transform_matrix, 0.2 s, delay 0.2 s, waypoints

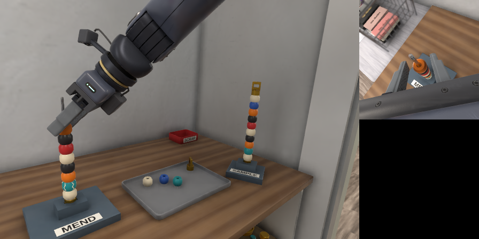R 549 214 197, 42 57 -70, 81 -59 0, 42. Base. Camera 104 268 314, 80 -55 -24, -56 -83 4
matrix: 0.414 0.807 0.422 0.549 0.568 -0.591 0.573 0.214 0.712 0.002 -0.703 0.197; gripper: 0.042
base: 0.000 0.000 0.000

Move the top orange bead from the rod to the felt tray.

matrix: 0.413 0.807 0.423 0.549 0.567 -0.591 0.574 0.214 0.713 0.003 -0.701 0.197; gripper: 0.019
